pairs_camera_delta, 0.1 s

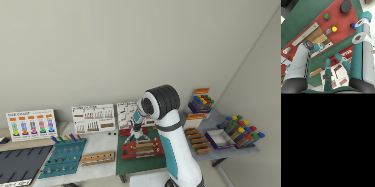R -32 398 827, 0 80 60, -11 -59 80, 42, tips 0 -29 147, 106 -34 136, 17 23 147, -17 23 146, -113 -37 129. Base. Camera 958, 0 -80 -60

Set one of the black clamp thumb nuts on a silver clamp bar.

position x=+0 y=+0 z=+0 rotation rx=+0.0 ry=+0.0 rz=+0.0 grip=+26 thumb thumb_x=+0 thumb_y=-17 thumb_z=+5 index index_x=-3 index_y=+1 index_z=+2 middle middle_x=+11 middle_y=+15 middle_z=+5 ring ring_x=-11 ring_y=+14 ring_z=+5 little little_x=+9 little_y=+3 little_z=+7 | base forward=+0 left=+0 turn_left=+0.0
